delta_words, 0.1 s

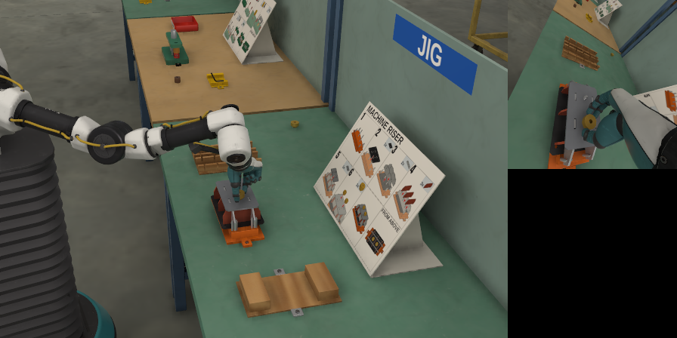R -31 856 1366, 0 100 0, 22 0 97, 28, tips 16 25 125, 24 67 126, 6 68 125, -10 40 66, -21 39 60. Base. Camera 960, 0 50 87, 100 -1 0

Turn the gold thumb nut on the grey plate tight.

R down 1 cw 8 close 17t500503500i500497500m500499500r500499499l500500500 B500500500
